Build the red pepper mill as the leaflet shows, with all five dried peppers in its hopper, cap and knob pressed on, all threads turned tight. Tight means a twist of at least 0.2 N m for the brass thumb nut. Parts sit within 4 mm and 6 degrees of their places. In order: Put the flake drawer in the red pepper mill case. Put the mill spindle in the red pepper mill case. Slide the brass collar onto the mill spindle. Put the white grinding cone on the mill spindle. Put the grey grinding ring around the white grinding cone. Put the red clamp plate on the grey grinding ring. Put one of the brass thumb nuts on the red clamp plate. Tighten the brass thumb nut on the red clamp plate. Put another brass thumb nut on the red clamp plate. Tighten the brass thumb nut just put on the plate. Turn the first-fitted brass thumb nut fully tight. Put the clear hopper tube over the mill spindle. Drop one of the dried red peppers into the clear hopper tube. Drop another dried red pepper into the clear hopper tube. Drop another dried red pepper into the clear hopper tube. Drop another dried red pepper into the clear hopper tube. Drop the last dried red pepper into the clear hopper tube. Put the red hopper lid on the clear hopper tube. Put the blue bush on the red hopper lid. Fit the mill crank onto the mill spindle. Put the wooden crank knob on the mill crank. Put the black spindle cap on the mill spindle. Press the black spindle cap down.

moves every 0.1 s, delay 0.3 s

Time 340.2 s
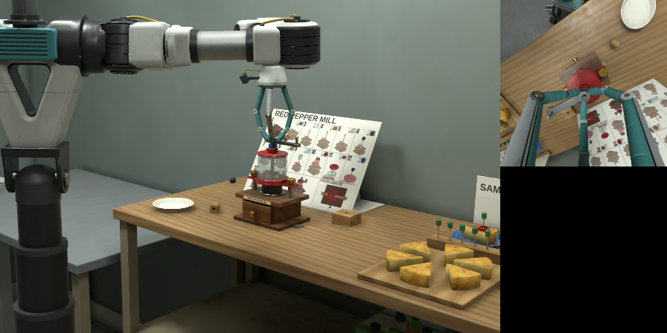C513 R518584714503600499521501598018t500486699i514509699m487508699e524515624

R499507498i464478481
R498507498
R498509498
R499510499
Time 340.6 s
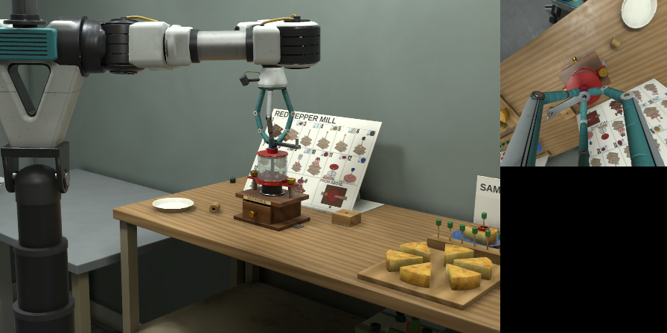C513 R518586715503600499521501598017t500486699i514508699m487508699e524515624

R499512499
hold
Rt500529487i464480482
hold
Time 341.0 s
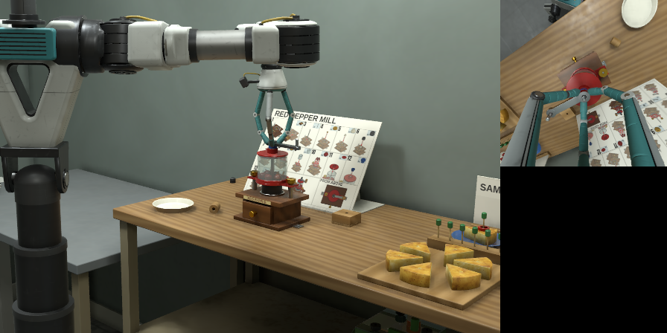C513 R518587715503600499521500598017t500486699i514508698m487508698e524515623

hold
hold
R499504499
R499499499
R499498499
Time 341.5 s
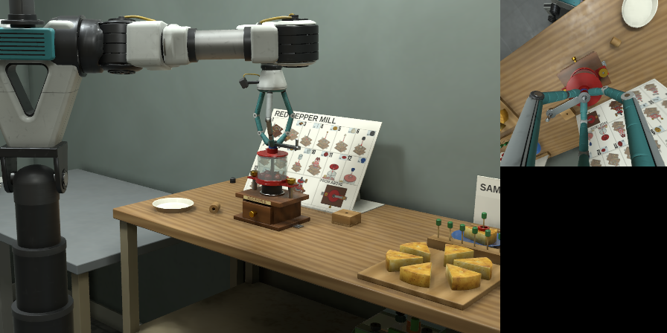C513 R518587714503600500521500598017t500487698i514509698m487508698e524515623

hold
hold
hold
Rt500515495i481489492m519489492
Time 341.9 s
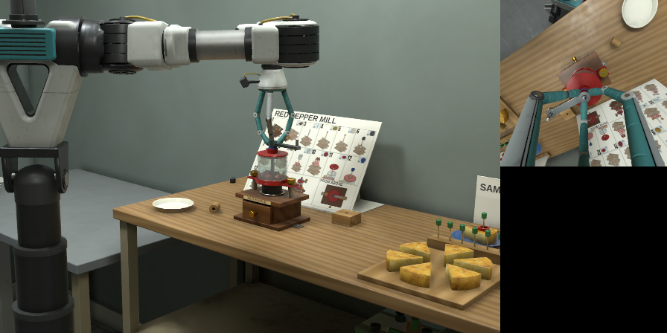C513 R518587714503600499521500598017t500487698i514509698m487508698e524515623

Rt500499500i500500501m500500501
R498498499i501500500m499500500
R499496499t500499500i501501500m499500500
R499486499t500499499i501501499m499500499
R497476500500499500500t500498500i502501500m499501500
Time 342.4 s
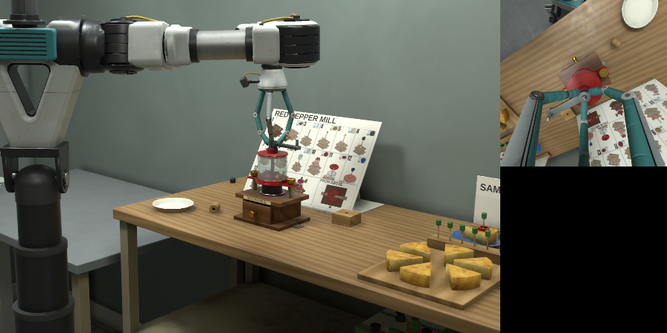C513 R518587714503600499521501598019t500486698i515509699m487509699e524515623

R491469502500494500500t500489501i507504500m492505500
R484471505500489500500t500485502i511506501m488507501
R477486509500483501500t500487501
R472504512500479501500
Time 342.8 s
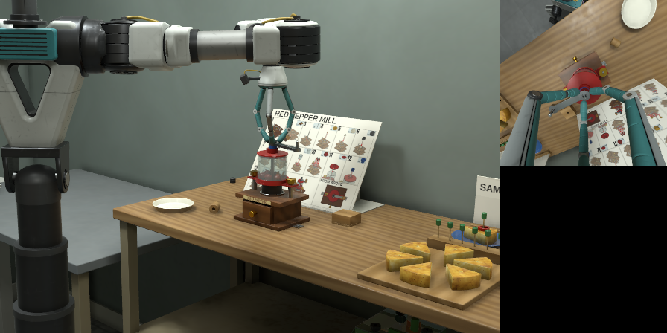C513 R518583714503600499521501598023t500484697i517511699m485510699e524514624

R470517513500477501500
R469523514500477501500i501500500m499500500
R469524513500477501500
R468525513500476501500
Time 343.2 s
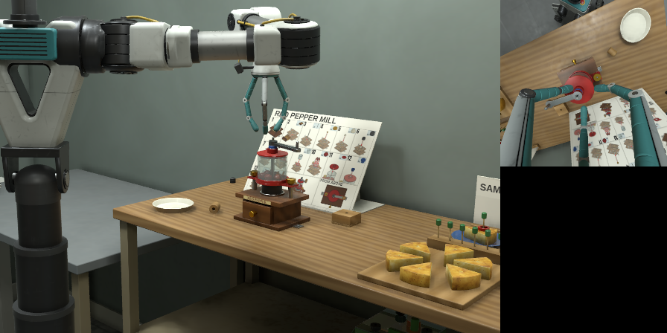C513 R512578717502600499504501600050t500469699i527516700m473516700e525515628

R468525513500476500500
R468524513500476500500
R468524513500477501500
R468525513500476501500
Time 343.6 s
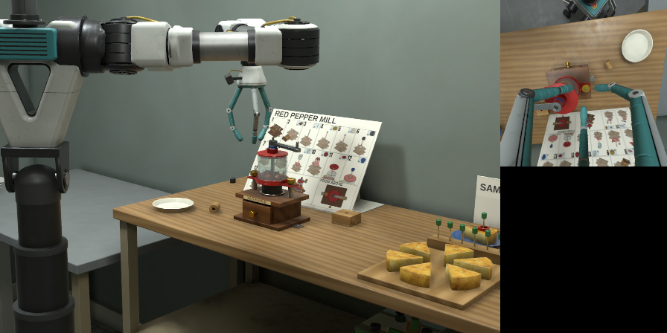C513 R502586722501600499477501597051t500468699i528516700m472516700e525516634

R468527513501476501500
R469529513501476501500
R469536513501477501500
R470543513500478501500
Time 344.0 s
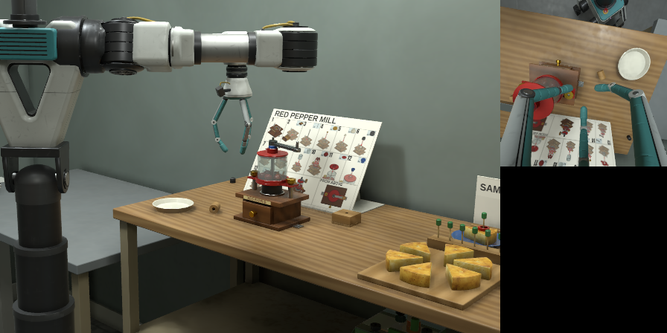C513 R492595727501600499452501588051t500468699i528516700m472516700e525519642

R474551511500481500500
R480556508501485500500
R487552504501490500500
R493544501e497511509
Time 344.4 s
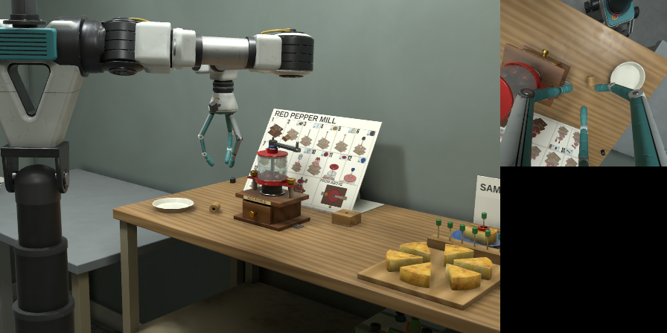C513 R482607732500600500430500571051t500468699i528516700m472516700e523523651

R496530500e498506506
R498519499
R498510499
R499505499
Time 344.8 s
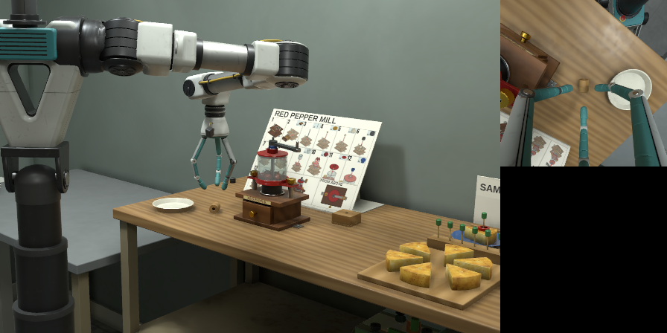C513 R477624734500600499421501561051t500468699i528516700m472516700e521529658

hold
R499500499
hold
hold
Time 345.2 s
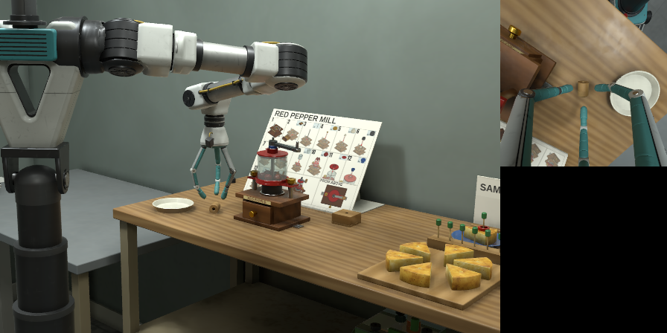C513 R476630734500600500420500561051t500468699i528516700m472516700e521530659

R499507498500501500500t500502500i497498499m504498499
R500515498500503500500t500506499i491495498m509494498
R500520498t500500501i499500500m500499500
R500518498t500498501i502501501
R499513499m495503501
